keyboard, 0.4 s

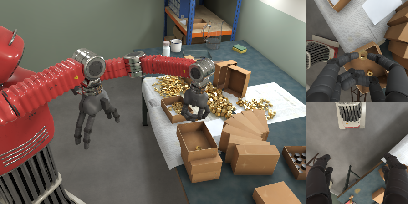R -177 565 646, 0 100 0, 54 0 84, 126, tips 18 -74 147, 18 74 147, -18 74 147, -18 -74 147. L 158 681 842, -7 100 5, 95 8 -30, 16, tips 18 30 140, 18 -3 143, -18 10 125, -18 -19 97. Camera 871, 0 58 82, 100 0 0

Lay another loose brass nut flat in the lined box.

L> a5 f7 w32 q16 x15
